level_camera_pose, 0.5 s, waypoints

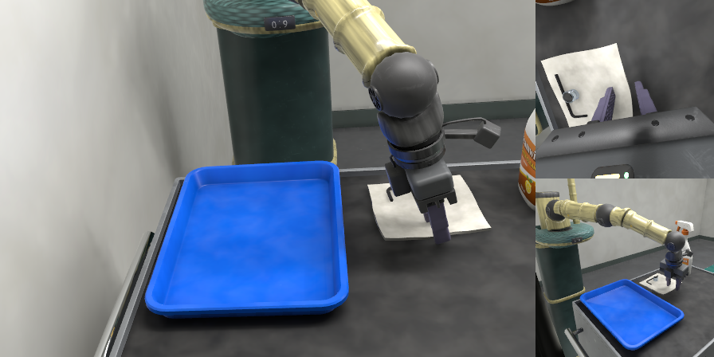R 185 500 706, 24 97 10, 7 9 -99, 36. Camera 1482, -5 50 86, 100 9 0
R546625427524597510507509401036

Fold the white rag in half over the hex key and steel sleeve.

R547627427524597510507508401026
